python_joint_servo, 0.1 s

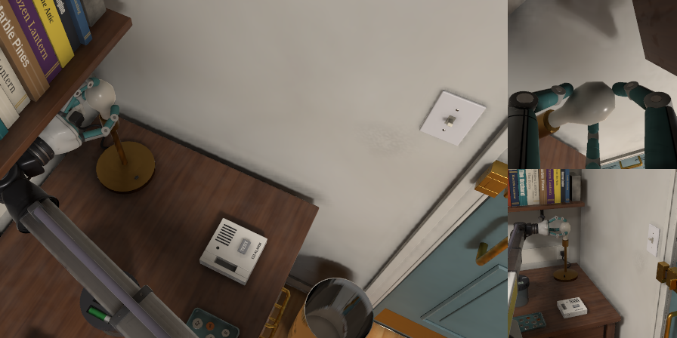R joints -74 224 229 90 83 -30, 534 822 314, 99 -15 0, -13 -85 50, 63, tips 0 -38 145, 34 20 146, -35 22 146. Torso joints 595. Camera 84 285 1161, 46 18 -87, 44 -90 4
arm.servo_j([-1.297, 0.224, 0.229, 1.575, 1.453, -0.526])
arm.gripper.move(0.063)
arm.move_thumb(0.000, -0.038, 0.145)
arm.move_index(0.034, 0.020, 0.146)
arm.move_middle(-0.035, 0.022, 0.146)
torso.move(0.595)

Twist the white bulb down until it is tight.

arm.servo_j([-1.288, 0.205, 0.210, 1.576, 1.286, -0.527])
arm.gripper.move(0.076)
arm.move_thumb(0.000, -0.047, 0.146)
arm.move_index(0.041, 0.024, 0.146)
arm.move_middle(-0.042, 0.025, 0.146)
